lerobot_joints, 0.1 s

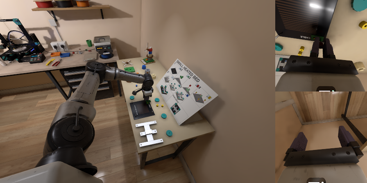R joints 68 38 -78 134 77 -100 92, 351 -121 937, 0 0 -100, -1 100 0, 94. L joints 56 84 -76 92 86 -70 6, 410 585 849, 0 0 -100, 5 100 0, 15. Torso joints 390. Base. Head 73 45. Camera 184 78 1463, 21 68 -70, 96 -29 0
{"right_j1.pos": 68.5, "right_j2.pos": 38.4, "right_j3.pos": -78.0, "right_j4.pos": 133.7, "right_j5.pos": 76.5, "right_j6.pos": -100.5, "right_j7.pos": 91.7, "right_grip.pos": 100, "left_j1.pos": 55.9, "left_j2.pos": 83.6, "left_j3.pos": -76.0, "left_j4.pos": 92.4, "left_j5.pos": 85.6, "left_j6.pos": -70.3, "left_j7.pos": 6.4, "left_grip.pos": 16, "t1.pos": 390.2, "forward.pos": 0.0, "left.pos": 0.0, "turn_left.pos": 0.0, "pan.pos": 72.9, "tilt.pos": 44.7}

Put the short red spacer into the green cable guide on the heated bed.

{"right_j1.pos": 68.5, "right_j2.pos": 38.4, "right_j3.pos": -78.0, "right_j4.pos": 133.7, "right_j5.pos": 76.5, "right_j6.pos": -100.5, "right_j7.pos": 91.7, "right_grip.pos": 100, "left_j1.pos": 55.5, "left_j2.pos": 83.2, "left_j3.pos": -76.2, "left_j4.pos": 92.0, "left_j5.pos": 85.5, "left_j6.pos": -69.7, "left_j7.pos": 6.4, "left_grip.pos": 0, "t1.pos": 390.2, "forward.pos": -0.1, "left.pos": 0.0, "turn_left.pos": 0.0, "pan.pos": 72.8, "tilt.pos": 44.7}
